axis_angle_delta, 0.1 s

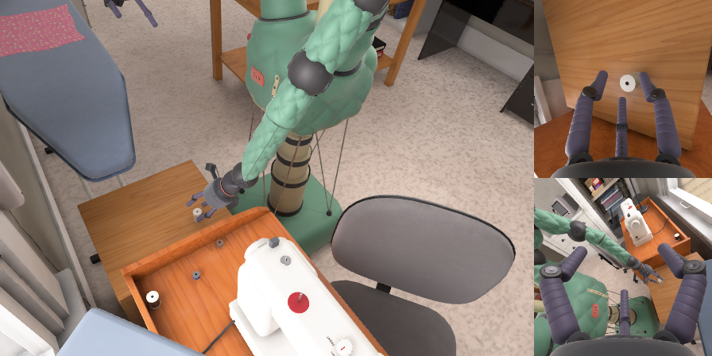R 496 -82 1205, -1 96 -26, 100 2 0, 102. L 502 128 661, 45 -40 -80, -87 -38 -30, 52. Camera 771 784 1629, -41 -51 -76, -82 56 7

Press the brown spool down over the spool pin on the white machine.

right position: 0.0 0.0 0.0; rotation: -0.45 -0.74 -0.49 0.1
left position: 2.1 0.1 4.0; rotation: -0.47 0.43 -0.77 0.2
